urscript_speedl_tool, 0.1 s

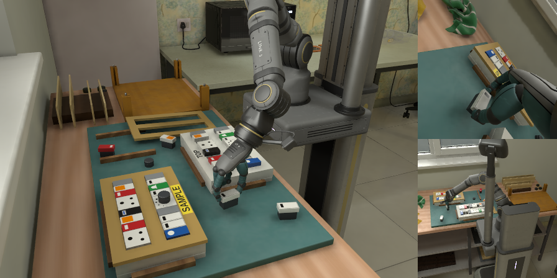R 41 452 617, -1 100 0, -86 -1 -51, 24, tips 13 14 104, 12 64 105, 5 36 57. Base. Camera 1321, 0 46 89, 100 0 0

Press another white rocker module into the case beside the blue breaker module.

speedl(in_tool([-0.083, -0.092, -0.102, 0.00, 0.00, 0.13]), a=5)
rq_move(226)
set_thumb([0.000, 0.000, 0.000])
set_index([0.000, 0.000, 0.000])
set_middle([0.000, 0.000, 0.000])
set_base([0.000, 0.000, 0.00])
